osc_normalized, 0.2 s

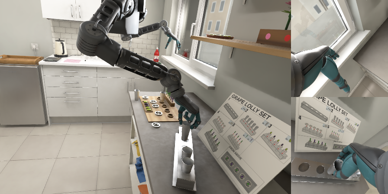R 441 -473 159, 0 0 -100, 93 -37 1, 36, tips 15 20 124, 23 71 125, 7 71 125, -10 43 56. L 323 499 383, 0 0 -100, -100 0 0, 96, tips 15 12 123, 21 -106 124, 4 -106 125, -13 -107 122. Base. Camera 334 -1195 553, -12 92 -37, 98 16 8

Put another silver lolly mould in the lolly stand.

[0.027, -0.132, -0.044, 0.012, 0.004, -0.022, 0.55, 0.005, 0.008, -0.002, 0.000, -0.011, -0.004, 0.000, 0.000, 0.000, 0.000, 0.000, 0.000, 0.000, 0.000, 0.000, 0.000, 0.000, 0.000, -1.00, 0.000, 0.000, 0.000, 0.000, 0.000, 0.000, 0.000, 0.000, 0.000, 0.000, 0.000, 0.000, 0.000, 0.000, 0.000]
